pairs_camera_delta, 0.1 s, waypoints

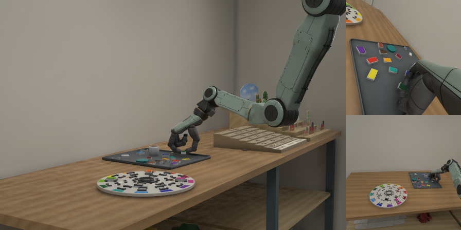R 42 157 1995, 0 100 10, -100 0 4, 4, tips 23 39 128, 24 72 131, 8 52 81, -13 49 72. Base. Camera 364, 0 -100 -10

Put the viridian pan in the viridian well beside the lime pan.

position x=-28 y=-4 z=-68 rotation rx=+0.1 ry=+7.9 rz=+0.7 grip=-4 thumb thumb_x=+1 thumb_y=+6 thumb_z=-2 index index_x=+1 index_y=-6 index_z=-2 middle middle_x=+0 middle_y=+1 middle_z=-4 ring ring_x=+0 ring_y=+2 ring_z=-4 | base forward=+0 left=+0 turn_left=+0.0
